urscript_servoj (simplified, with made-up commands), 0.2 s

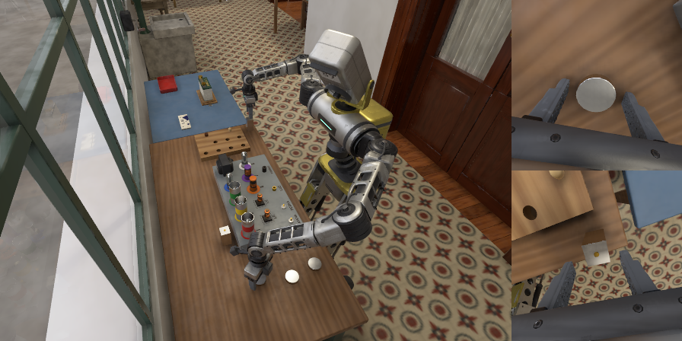R joints 92 118 -101 106 -94 81 -1, 199 -574 109, 0 0 -100, -19 -98 0, 59. L joints 92 41 -123 77 -80 59 -21, 505 285 15, 0 -1 -100, -81 -59 0, 71. Torso joints 438. Base. Camera 697 768 1020, -27 -68 -69, -92 38 -2
right: servoj([1.6016, 2.0655, -1.7651, 1.8463, -1.6348, 1.4151, -0.0229])
right: rq_move(117)
left: servoj([1.6011, 0.7172, -2.1481, 1.3448, -1.4002, 1.0330, -0.3670])
left: rq_move(91)
set_torso([0.438])
set_base([0.000, 0.000, 0.0000])

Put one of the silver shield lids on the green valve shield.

left: rq_move(184)
